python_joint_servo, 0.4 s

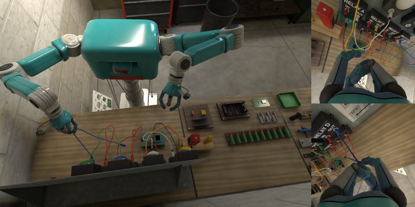R joints 92 59 -59 99 -90 89 41, 525 -193 1136, 35 12 -93, -88 -31 -37, 0, tips 0 22 80, 3 0 120, 0 -7 98, -10 0 124. L joints 126 90 -93 129 -82 66 50, 425 249 1193, 58 -18 -80, 76 -24 60, 0, tips 0 -22 80, 15 0 123, 0 8 98, -15 0 123. Torso joints 443. Base. Camera 712 187 1860, -42 1 -91, 0 100 1
right.servo_j([1.603, 1.029, -1.036, 1.724, -1.576, 1.562, 0.718])
right.gripper.move(0.000)
right.move_thumb(0.000, 0.022, 0.080)
right.move_index(0.003, 0.000, 0.120)
right.move_middle(0.000, -0.007, 0.098)
right.move_ring(-0.010, 0.000, 0.124)
left.servo_j([2.203, 1.570, -1.623, 2.253, -1.424, 1.152, 0.878])
left.gripper.move(0.000)
left.move_thumb(0.000, -0.022, 0.080)
left.move_index(0.015, 0.000, 0.123)
left.move_middle(0.000, 0.008, 0.098)
left.move_ring(-0.015, 0.000, 0.123)
torso.move(0.443)
base.move(0.000, 0.000, 0.000)

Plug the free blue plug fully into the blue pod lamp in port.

right.servo_j([1.603, 1.025, -1.036, 1.716, -1.577, 1.562, 0.715])
right.move_thumb(0.000, 0.024, 0.085)
right.move_index(0.002, 0.000, 0.120)
right.move_middle(0.000, -0.017, 0.087)
right.move_ring(-0.003, 0.000, 0.120)
left.servo_j([2.204, 1.570, -1.623, 2.255, -1.424, 1.152, 0.880])
left.move_thumb(0.000, -0.023, 0.085)
left.move_middle(0.000, 0.017, 0.087)
